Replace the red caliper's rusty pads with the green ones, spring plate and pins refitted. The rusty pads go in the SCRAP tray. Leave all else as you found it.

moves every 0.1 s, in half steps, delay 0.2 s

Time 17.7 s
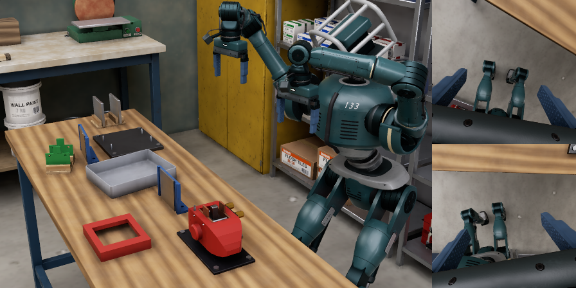C523 R506640723501600500432500573110e524609791 L553656656500600500432500574110e624616637

hold
R500496500 L500496500
R500488500e500488500 L500488500e500488500
R500476500e500474500 L500476500e500474500
R500466500e500462500 L500464500e500462500
R500456500e500458500 L500456500e500458500
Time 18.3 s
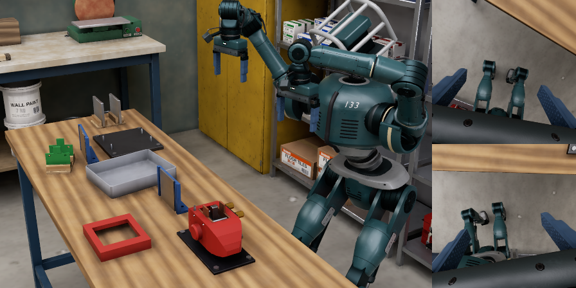C523 R506638723501600500432501573110e525608791 L553654656500600500432500574110e624615637

R500446500e502454497 L500446500e499454502
R500448500e502454497 L500448500e499456502
R500454500e501456498 L500454500e499456502
R500458500e500458500 L500460500e500458500
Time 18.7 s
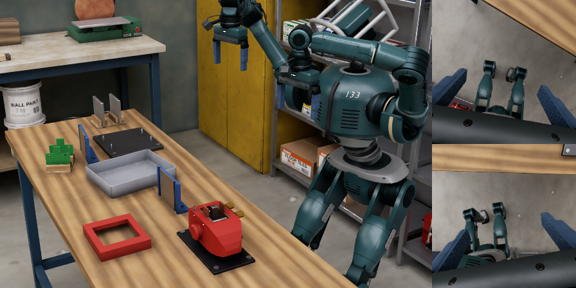C523 R506627723501600500432500573110e525596791 L553643656500600500432500574110e624603637

R500458500e500458500 L500458500e500458500
R500458500e500458500 L500458500e500458500
R500460500e499460502 L500460500e500458500
R500462500e499460502 L500460500e500458500
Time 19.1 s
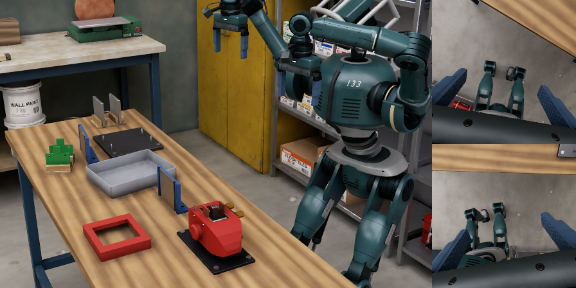C523 R506618723501600500432500573110e525587791 L553634656500600500432500574110e624594637

R500460500e500460500 L500460500e500458500
R500460500e500458500 L500460500e500460500
R500458500e500458500 L500458500e500460500
R500458500e500458500 L500458500e500458500
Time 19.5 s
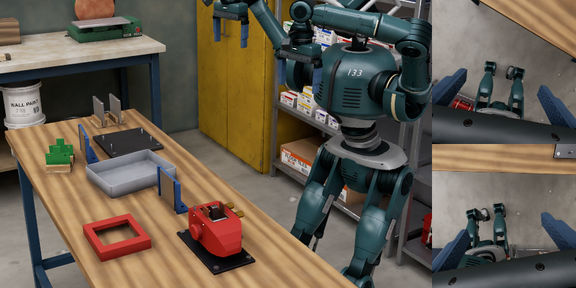C523 R506609723501600500432500573110e525579791 L553625656500600500432500574110e624585637

R500458500e500458500 L500460500e500458500
R500460500e500458500 L500460500e500458500
R500464500e499460502 L500464500e500460497
R500472500e496462505 L500472500e501462496
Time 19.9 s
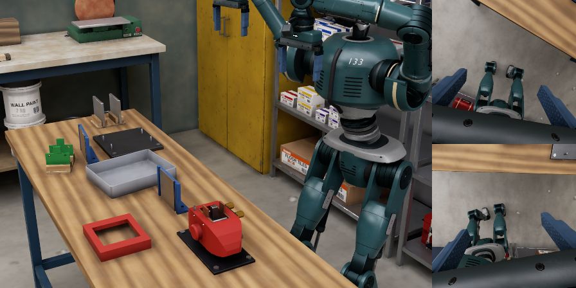C523 R506601723501600500432500573110e525572791 L553617656500600500432500574110e624579637

R500484500e498476503 L500484500e501476496
L500494500
hold
hold
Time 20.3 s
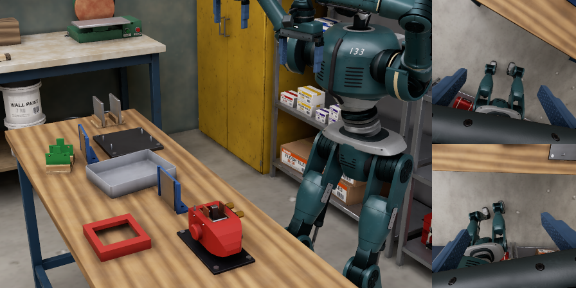C523 R506596723501600500432500573110e524564791 L553612656500600500432500574110e624571637

hold
hold
B502499501
B509497505
B520493512
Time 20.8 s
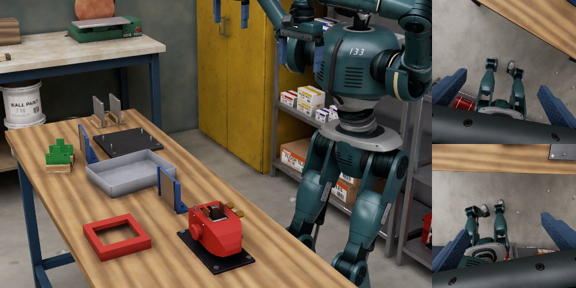C523 R506596723501600500432500573110e524564791 L553612656500600500432500574110e624571637

B532489519
B543486526
B551483531
B557481534
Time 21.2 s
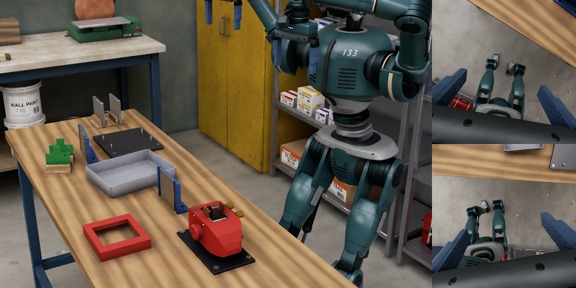C523 R496596712500600500428500569110e510564781 L546612648500600500429500570110e618571632

B561480536
B563480537
B561480537
B557482535
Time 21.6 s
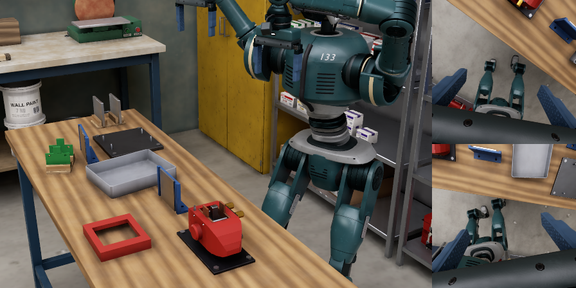C523 R477596691501600500422500562110e489564764 L533612631500600500422500563110e608571624

B550484531
B542486525
B532489519
B521493513
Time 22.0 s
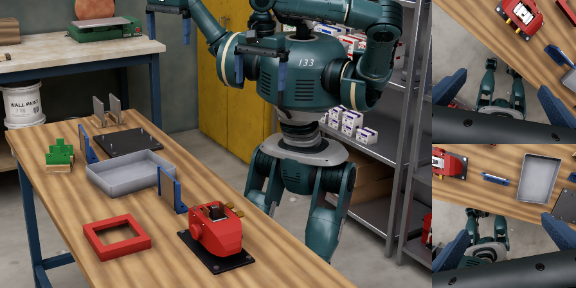C523 R459596664501600500416500554110e460564735 L521612611500600500416500554110e595571610

B509497506
hold
hold
hold
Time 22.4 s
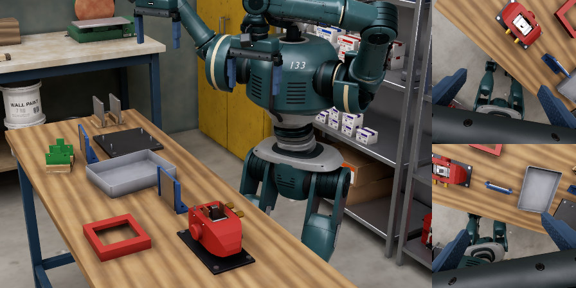C523 R455596658501600500414500552110e454564728 L519612606500600500415500552110e592571607

hold
hold
hold
hold
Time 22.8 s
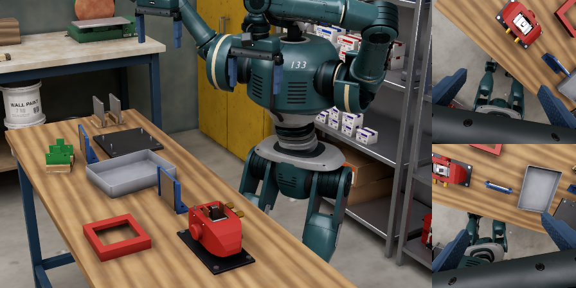C523 R456596658501600500414500552110e454564729 L519612607500600500415500553110e593571607

L494518498500506500493
L487538497500512500480
L482560497500518500500
L478574496500522500476
L475582496500524500500e480528480
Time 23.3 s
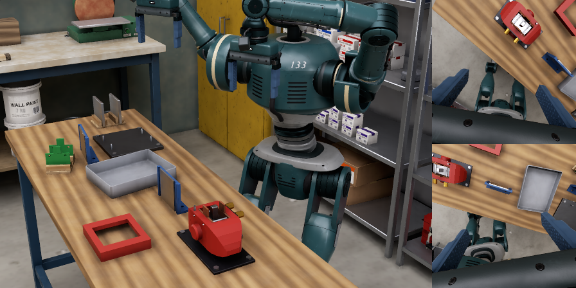C523 R456596658501600500414500552110e454564729 L517616606500600500417500556100e592573606

L474582495500524500481e476528482
L474582495500524500500e475532481
L474584495500526500482e475536481
L474584495500526500500
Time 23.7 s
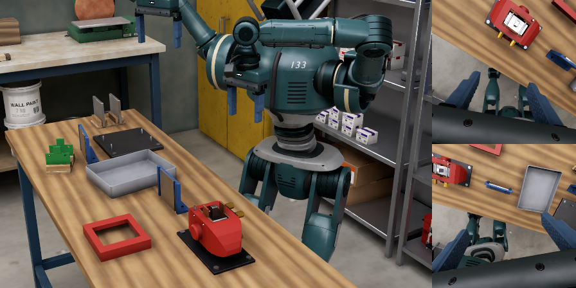C523 R456596658501600500414500552110e454564729 L512635605500600500429500571064e586581600

L474584495500524500484
L476582495499522502500
L480580497499520502493
L484574498500516500500e479532491
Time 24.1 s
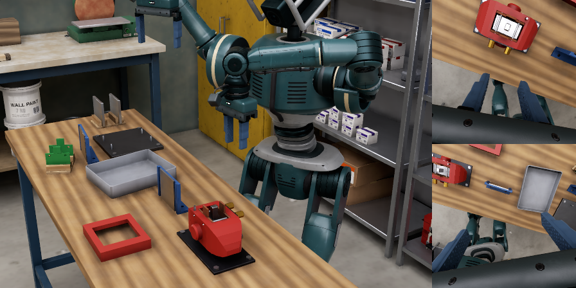C523 R456596658501600500414500552110e454564729 L507650604501600500442500582041e581588597

L490566497500510500500e482526494
L496554499
L500542500
L500522500
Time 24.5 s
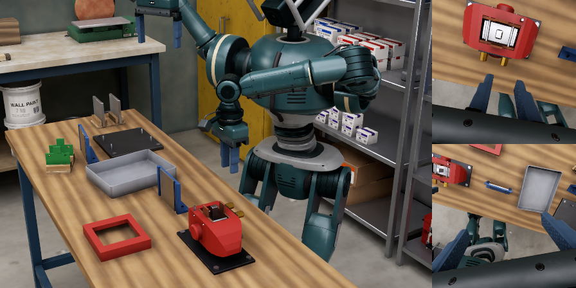C523 R455596658501600500414500552110e454564729 L503668604500600500453500588034e576596595

hold
hold
hold
L500500500
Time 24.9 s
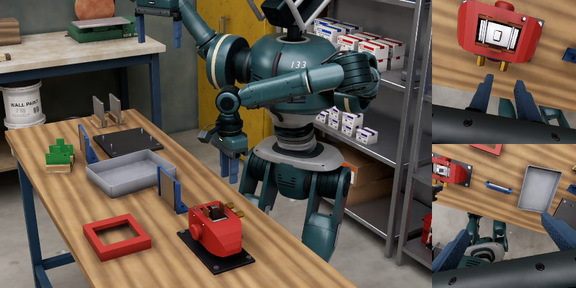C523 R456596658501600500414500552110e454564729 L503672604500600500452500588034e575598594

L500508500
L500520500
L502538501
L502554501500502500500
L503560500
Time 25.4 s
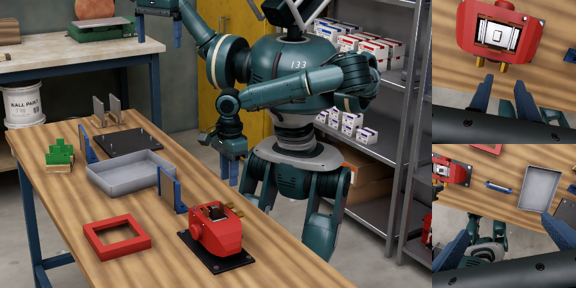C523 R456596658501600500414500552110e454564729 L503675604500600500452500588034e575599594

L502552501
L502544501e491516498
L502540501
L500536500
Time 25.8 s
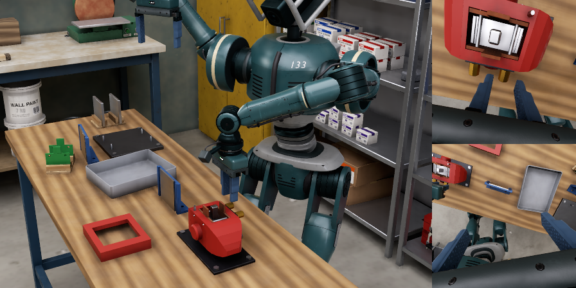C523 R456596658501600500414500552110e454564729 L503687604500600500453500588034e573604592

L500530500
L500520500
L500510500
hold
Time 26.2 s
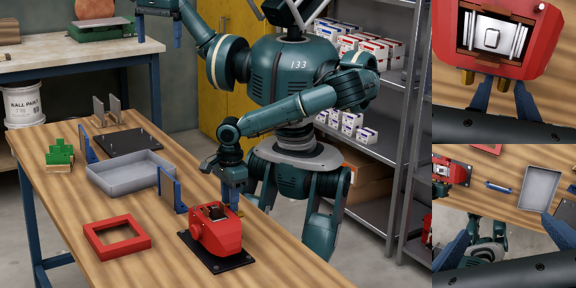C523 R456596658501600500414500552110e454564729 L504694604500600500453500588034e571608592

hold
L500500500500500500466
hold
hold
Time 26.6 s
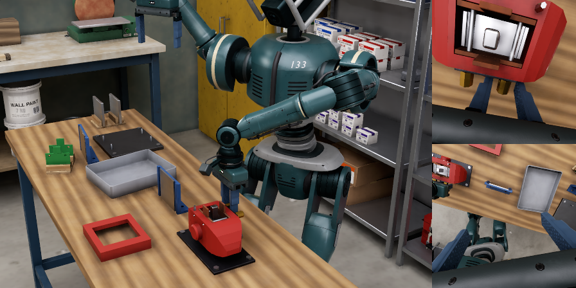C523 R456596658501600500414500552110e454564729 L504695604500600500453500588028e571609592

hold
hold
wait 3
L512498507
L527500513
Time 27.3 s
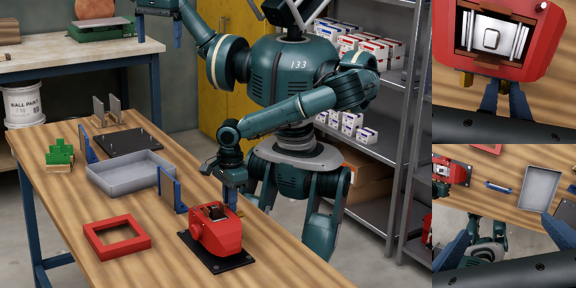C523 R456596658501600500414500552110e454564729 L504695604500600500453500588017e571609592

L541500522
L549500528
L551500529
L549502528
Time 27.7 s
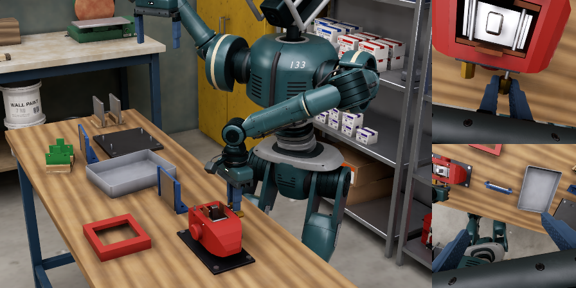C523 R455596658501600500414501552110e454564729 L509694606499600499453500588017e575607591

L546504525501500498500e525486497
L545506524500500500500e521486499
L535506520498500503500
L521508511497500508500
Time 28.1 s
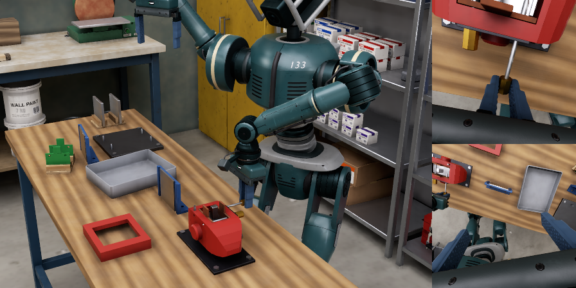C523 R456596658501600500414501552110e454564729 L517695611498600499453500588017e581604590

L511506506498500506500
hold
hold
hold
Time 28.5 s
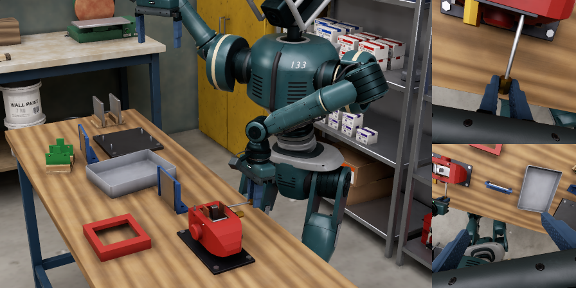C523 R456596658501600500414500552110e454564729 L520696613494600497453500588017e583603590

L500500500500500500516
hold
hold
hold
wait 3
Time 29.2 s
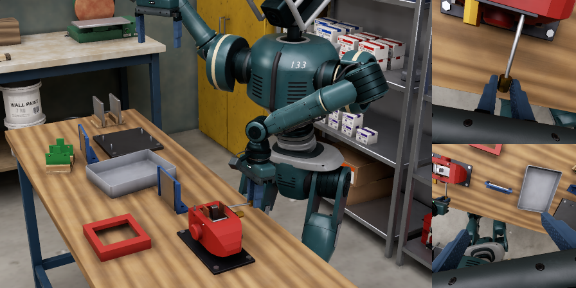C523 R456596658501600500414500552110e454564729 L520696613495600497453500588029e583603590

hold
L500492500
L500476500
L493462490
L483454472501500498500
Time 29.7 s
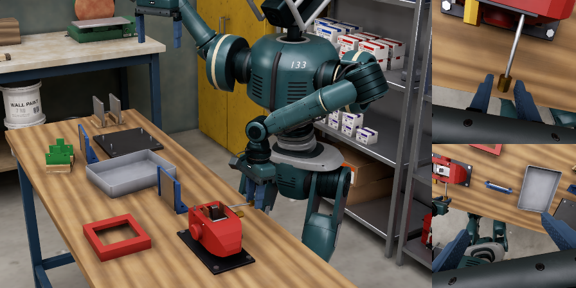C523 R455596658501600500414500552110e454564729 L520695613495600497453500588033e584602590

L473462449502500497500
L464480429502500494500
L463496426503500492500
L467504437e472518501
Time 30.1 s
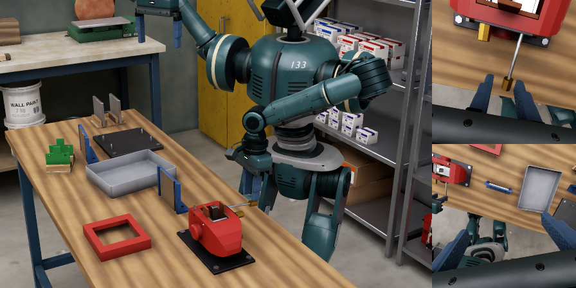C523 R456596658501600500414500552110e454564729 L517687607496600498453500588033e586601590

L477514455502500497500
L487526475
L494534491
L498534496
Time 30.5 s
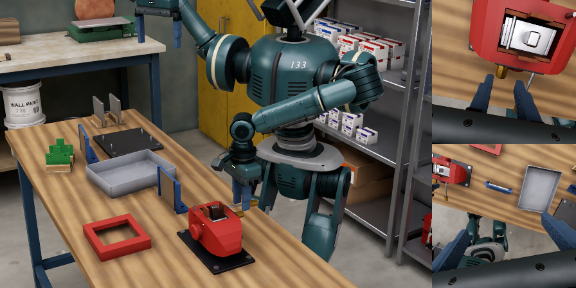C523 R456596658501600500414500552110e454564729 L510688593500600501453500588033e580606590

L500524500
hold
L500502500
hold
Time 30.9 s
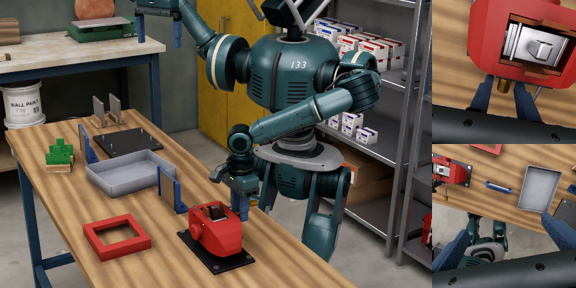C523 R456596658501600500414500552110e454564729 L510694592500600500453500588033e579609589

L500500500500500500467
hold
hold
hold
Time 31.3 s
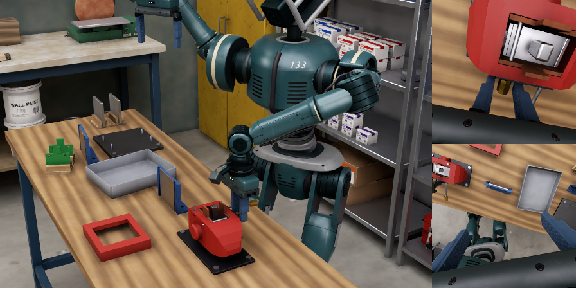C523 R456596658501600500414500552110e454564729 L510694592500600500453500588019e579609589

hold
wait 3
L512500507
L526500515
L541500522
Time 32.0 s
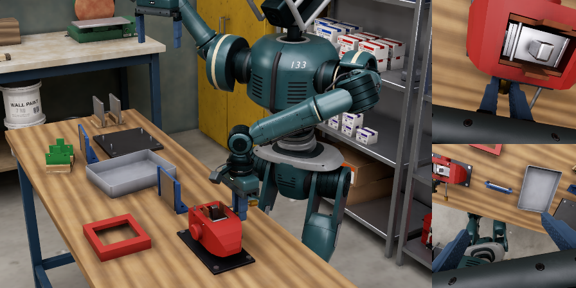C523 R455596658501600500414500552110e454564729 L510694592499600500453500588017e579609589

L549500528
L551500529
L551500529e528482499
L548502527501500498500
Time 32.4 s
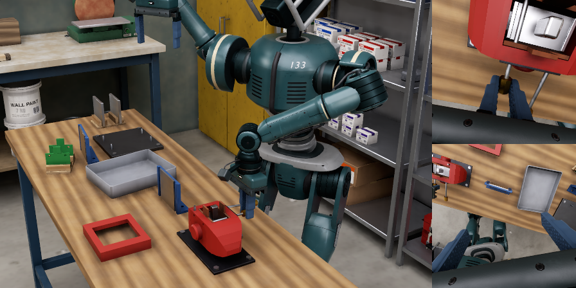C523 R455596658501600500414501552110e454564729 L515694596498600499453500588017e584607589

L545504524500500500500
L537508518496500505500
L523508510495500506500
L511506506
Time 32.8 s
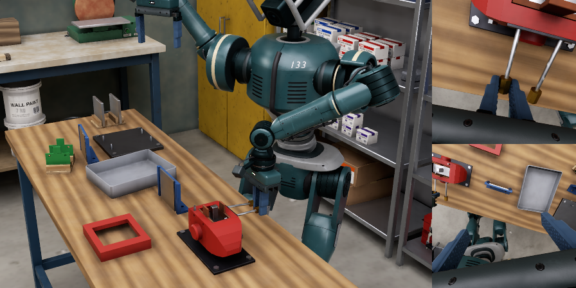C523 R456596658501600500414500552110e454564729 L525695601497600498453500588017e591604588

L503502502500500503500
hold
L500500500500500500500
L500500500500500500516
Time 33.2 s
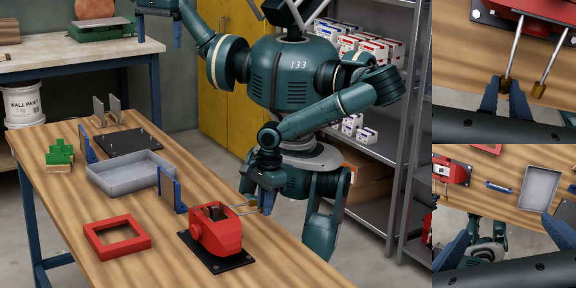C523 R456596658501600500414500552110e454564729 L526696601494600497453500588017e593604588

hold
hold
hold
L500496500
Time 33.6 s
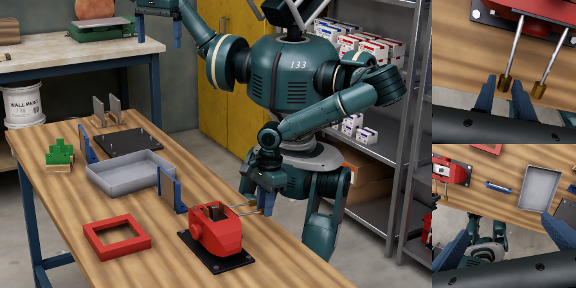C523 R455596658501600500414500552110e454564729 L526696601494600497453500588030e594604588

L499480502
L497460500
L485438496501500498500
L466428489
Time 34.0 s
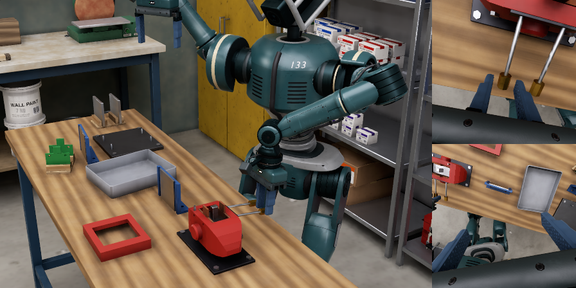C523 R455596658501600500414500552110e454564729 L526693601494600497453500588033e594603588

L435448480501500496500
L409478471502500494500e416504511
L396496468e402516516
L398500469502500497500
